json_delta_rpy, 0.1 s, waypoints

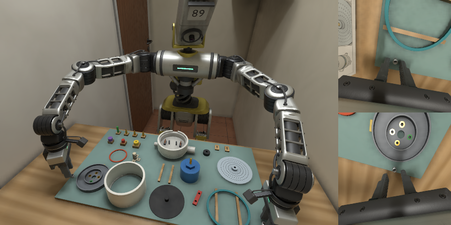R 557 -373 53, 0 0 -100, 87 49 0, 31. L 601 312 35, 0 0 -100, -100 1 0, 25. Base. Camera 915 73 583, -83 -15 -53, -19 98 1

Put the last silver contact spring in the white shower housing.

{"right": {"position": {"x": -0.1, "y": -0.6, "z": 0.1}}, "left": {"position": {"x": -0.2, "y": -0.5, "z": -7.4}, "rotation": {"roll": 0.0, "pitch": 0.1, "yaw": -0.1}}, "base": {"forward": -0.1, "left": 0.0, "turn_left": 0.0}}
